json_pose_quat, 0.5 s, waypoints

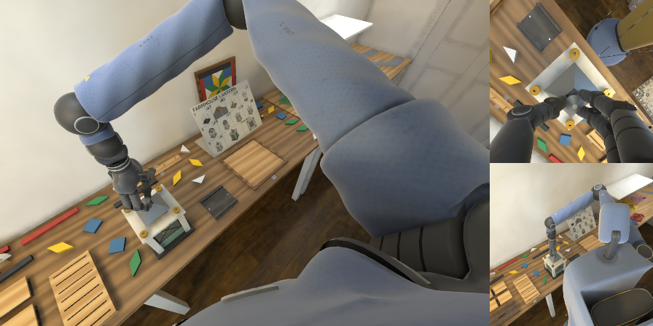R 592 139 266, -4 0 -100, -91 42 3, 14, tips 0 -17 176, 15 20 177, -15 18 178. Base. Camera 129 -33 893, 58 -26 -77, -40 -91 0
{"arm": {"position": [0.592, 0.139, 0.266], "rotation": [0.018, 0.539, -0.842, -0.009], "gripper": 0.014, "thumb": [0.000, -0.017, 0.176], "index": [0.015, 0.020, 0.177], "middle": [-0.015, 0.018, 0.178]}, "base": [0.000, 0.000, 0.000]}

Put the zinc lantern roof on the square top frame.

{"arm": {"position": [0.593, 0.139, 0.256], "rotation": [0.000, 0.535, -0.845, -0.018], "gripper": 0.000, "thumb": [0.000, -0.006, 0.172], "index": [0.015, 0.012, 0.175], "middle": [-0.015, 0.009, 0.175]}}
